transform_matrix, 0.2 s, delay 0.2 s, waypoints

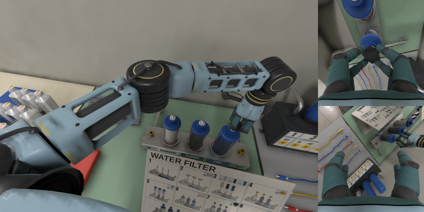R 375 -437 1254, 12 47 -88, 34 81 48, 112, tips 19 -66 131, 19 66 131, -19 66 131, -19 -66 131. L 505 -103 1059, 0 0 -100, 100 -6 0, 19, tips 21 18 130, 19 -17 130, -19 -15 130, -19 16 130. Base. Head 25 50. Camera 124 27 1508, 58 27 -76, 42 -91 0
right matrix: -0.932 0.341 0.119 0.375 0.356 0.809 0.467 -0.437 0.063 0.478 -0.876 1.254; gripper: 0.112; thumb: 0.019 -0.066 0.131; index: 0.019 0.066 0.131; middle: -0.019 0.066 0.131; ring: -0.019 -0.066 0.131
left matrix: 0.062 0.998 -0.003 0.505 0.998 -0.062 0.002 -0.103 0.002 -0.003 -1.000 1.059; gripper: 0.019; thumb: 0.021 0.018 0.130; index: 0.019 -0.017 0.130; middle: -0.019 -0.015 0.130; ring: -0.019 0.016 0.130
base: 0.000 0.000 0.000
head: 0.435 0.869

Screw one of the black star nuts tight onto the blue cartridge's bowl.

right matrix: -0.935 0.336 0.115 0.375 0.350 0.815 0.462 -0.436 0.061 0.472 -0.879 1.254
left matrix: 0.079 0.997 0.001 0.506 0.997 -0.079 0.004 -0.101 0.004 0.000 -1.000 1.061; gripper: 0.036; thumb: 0.019 0.027 0.131; index: 0.019 -0.026 0.131; middle: -0.019 -0.027 0.131; ring: -0.019 0.027 0.131
head: 0.432 0.870
